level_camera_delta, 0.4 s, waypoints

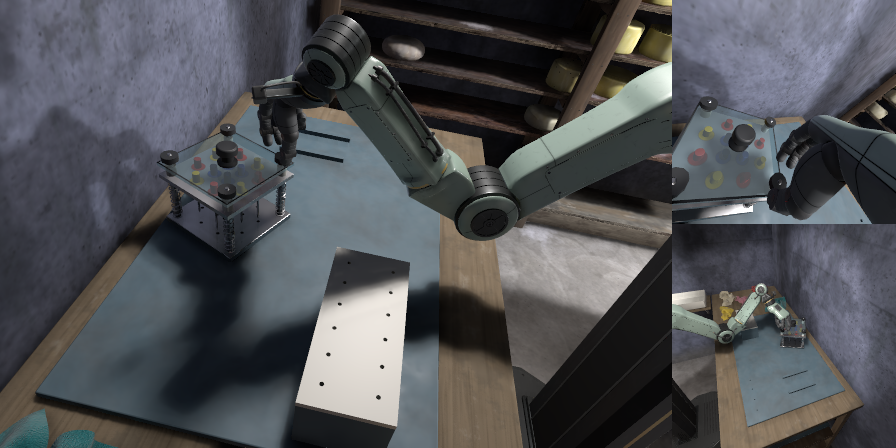R -49 432 690, -3 100 6, -42 -7 91, 42, tips 19 25 149, 31 86 150, 8 87 150, -13 48 80. Base. Camera 1493, 8 66 75, 99 -12 0

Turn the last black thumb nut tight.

R485434511500457500500t500500500i500500500m500500500r500500500 B500500500
